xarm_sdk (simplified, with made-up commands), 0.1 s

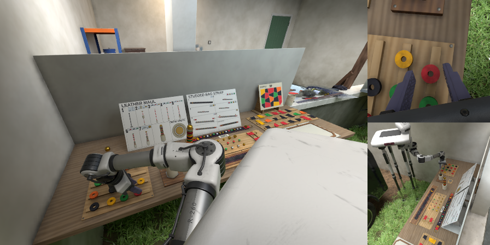R 643 -252 838, -9 -46 -88, -98 18 0, 44. Base. Head -51 30. Camera 227 -70 1392, 55 -67 -50, -77 -63 0
arm.set_servo_cartesian([643.3, -251.7, 838.0, 179.8, -28.1, -100.4])
arm.set_gripper_position(339)
base.move(0.0, 0.0, 0.0)
head.move(-50.7, 30.1)

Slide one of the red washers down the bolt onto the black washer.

arm.set_servo_cartesian([643.1, -252.6, 833.6, 179.9, -27.9, -100.4])
base.move(0.1, -0.2, 0.0)
